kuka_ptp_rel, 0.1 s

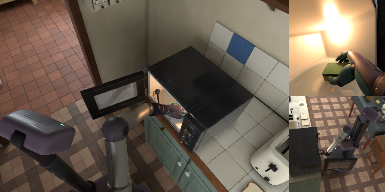R joints -57 35 -21 99 94 -59 3, 618 214 80, 85 6 -53, 28 -89 35, 58, tips 21 11 125, 21 87 126, 4 83 125, -12 83 122, -28 90 109. Torso joints 533. Camera 85 -180 1042, 32 50 -81, 83 -56 -2

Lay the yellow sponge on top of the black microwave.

PTP_REL {A1 0.40, A2 0.81, A3 0.30, A4 -1.69, A5 -0.41, A6 0.98, A7 -0.84}
GRIP(55.2)
